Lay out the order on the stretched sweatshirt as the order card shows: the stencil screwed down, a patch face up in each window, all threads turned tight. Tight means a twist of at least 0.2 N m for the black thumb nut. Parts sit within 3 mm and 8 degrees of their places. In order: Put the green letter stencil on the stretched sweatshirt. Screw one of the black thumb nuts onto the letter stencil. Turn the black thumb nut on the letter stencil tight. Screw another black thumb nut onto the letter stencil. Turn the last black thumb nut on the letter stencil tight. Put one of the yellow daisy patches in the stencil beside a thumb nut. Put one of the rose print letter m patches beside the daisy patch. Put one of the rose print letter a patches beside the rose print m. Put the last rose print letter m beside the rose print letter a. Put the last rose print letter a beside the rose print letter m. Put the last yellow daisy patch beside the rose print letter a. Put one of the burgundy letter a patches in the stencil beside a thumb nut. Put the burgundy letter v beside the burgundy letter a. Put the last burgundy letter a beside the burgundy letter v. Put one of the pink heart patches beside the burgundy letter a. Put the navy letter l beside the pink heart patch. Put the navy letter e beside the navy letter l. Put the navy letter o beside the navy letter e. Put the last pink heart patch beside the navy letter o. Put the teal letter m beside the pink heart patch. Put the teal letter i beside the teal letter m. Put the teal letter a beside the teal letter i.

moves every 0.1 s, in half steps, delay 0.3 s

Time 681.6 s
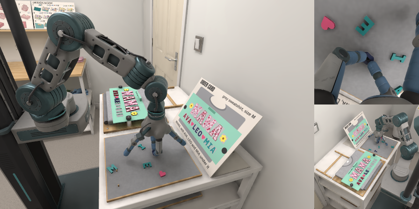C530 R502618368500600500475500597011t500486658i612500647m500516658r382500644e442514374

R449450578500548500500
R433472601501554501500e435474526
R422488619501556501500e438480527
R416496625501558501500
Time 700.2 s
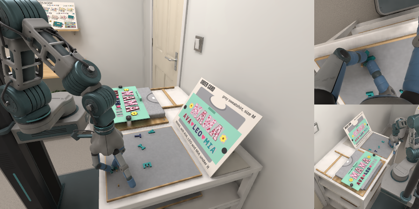C530 R463620349500600500568500574006t500488658i615500646m500513658r384500645e414506367

R499444511500512500500r499500499
R497432530500528500500
R493434552500550500500
R489450580501566501500r502500501
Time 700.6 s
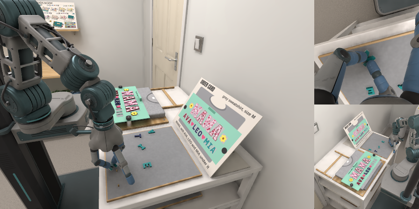C530 R463617350500600500568500573006t500488658i612500648m500513658r386500646e411504368

R486472607501574501500
R484488622501578501500r503500502
R482498629501580501500
R480500634501580501500
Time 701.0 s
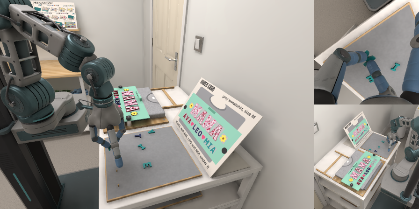C530 R461603363501600500591499541006t500488658i612500648m500513658r386500646e401501374

R482502635501578501500
R482502635503578500500
R482502635503578500500
R480500634504578502500
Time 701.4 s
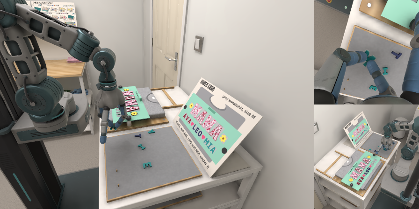C530 R459602386501600499600499491006t500488658i612500648m500513658r388500648e397500377

R481502631504578502500e550496538
R483508615503576500500
R481520601503578500500
R490528576503562500500
